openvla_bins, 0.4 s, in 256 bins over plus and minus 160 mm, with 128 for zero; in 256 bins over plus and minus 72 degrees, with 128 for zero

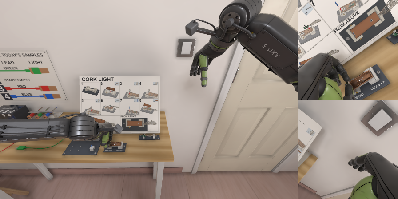R 194 -86 463, 0 86 52, -2 -52 86, 96, tips 15 -12 123, 21 106 124, 4 106 125, -13 107 122, -28 104 102. L -182 199 533, 2 86 51, 1 51 -86, 1, tips 17 -35 106, 18 -57 107, 7 -44 68, -10 -41 61, -21 -40 55. Base. Camera 1275, 0 -86 -52

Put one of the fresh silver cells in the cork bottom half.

128 128 128 128 128 128 255 128 128 128 128 128 128 128 128 128 128 128 128 128 128 128 128 129 129 128 128 128 0 128 128 128 128 128 128 128 128 128 128 128 128 128 128 128 128 128 128
